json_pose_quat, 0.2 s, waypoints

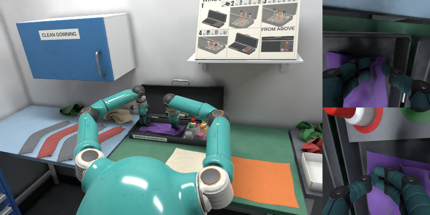R 682 52 25, 47 1 -88, -88 1 -47, 0, tips 0 -4 144, 12 3 146, -12 2 146. L 680 243 28, 26 -1 -97, 97 -1 26, 17, tips 0 17 145, 12 -17 147, -12 -17 147. Base. Camera -465 -302 698, 85 33 -42, 33 -94 -8
{"right": {"position": [0.682, 0.052, 0.025], "rotation": [0.173, -0.683, 0.689, -0.167], "gripper": 0.000, "thumb": [0.000, -0.004, 0.144], "index": [0.012, 0.003, 0.146], "middle": [-0.012, 0.002, 0.146]}, "left": {"position": [0.680, 0.243, 0.028], "rotation": [0.097, 0.704, 0.698, 0.090], "gripper": 0.017, "thumb": [0.000, 0.017, 0.145], "index": [0.012, -0.017, 0.147], "middle": [-0.012, -0.017, 0.147]}, "base": [0.000, 0.000, 0.000]}

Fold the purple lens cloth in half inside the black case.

{"right": {"position": [0.679, 0.052, 0.041], "rotation": [0.169, -0.684, 0.690, -0.165], "thumb": [0.000, 0.003, 0.141], "index": [0.012, -0.002, 0.143], "middle": [-0.012, -0.004, 0.144]}, "left": {"position": [0.679, 0.243, 0.040], "gripper": 0.025, "thumb": [0.000, 0.020, 0.145], "index": [0.012, -0.023, 0.148], "middle": [-0.012, -0.020, 0.147]}}
